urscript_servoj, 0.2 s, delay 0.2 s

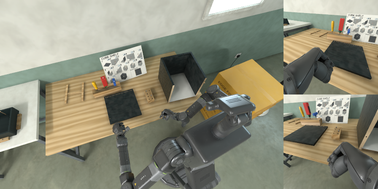R joints 54 24 -112 111 -14 -65 147, 338 62 812, 13 63 -77, 99 -16 4, 0, tips 21 44 80, 17 47 124, 6 43 74, -10 40 66, -22 39 60. L joints -24 56 2 107 36 -20 68, 414 389 860, 41 -51 -75, -85 -51 -12, 0, tips 21 -44 80, 18 -48 125, 6 -43 74, -10 -40 66, -22 -39 60. Torso joints 360. Base. Camera -41 413 2033, 47 -21 -86, -44 -90 -2
servoj([0.9399, 0.4113, -1.9632, 1.9337, -0.2504, -1.1377, 2.5573]) # right
rq_move(255) # right
set_thumb([0.021, 0.044, 0.080]) # right
set_index([0.017, 0.047, 0.124]) # right
set_middle([0.006, 0.043, 0.074]) # right
set_ring([-0.010, 0.040, 0.066]) # right
set_little([-0.022, 0.039, 0.060]) # right
servoj([-0.4267, 0.9794, 0.0328, 1.8631, 0.6316, -0.3435, 1.1866]) # left
rq_move(255) # left
set_thumb([0.021, -0.044, 0.080]) # left
set_index([0.018, -0.048, 0.125]) # left
set_middle([0.006, -0.043, 0.074]) # left
set_ring([-0.010, -0.040, 0.066]) # left
set_little([-0.022, -0.039, 0.060]) # left
set_torso([0.360])
set_base([0.000, 0.000, 0.0000])

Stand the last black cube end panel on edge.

servoj([0.9400, 0.4166, -1.9640, 1.9366, -0.2538, -1.1348, 2.5596]) # right
set_thumb([0.021, 0.044, 0.081]) # right
set_index([0.017, 0.047, 0.125]) # right
set_ring([-0.010, 0.040, 0.067]) # right
set_little([-0.022, 0.039, 0.059]) # right
servoj([-0.4261, 0.9745, 0.0352, 1.8691, 0.6256, -0.3514, 1.1871]) # left
set_index([0.017, -0.048, 0.124]) # left
set_ring([-0.010, -0.041, 0.066]) # left
set_base([0.027, 0.096, -0.0823])
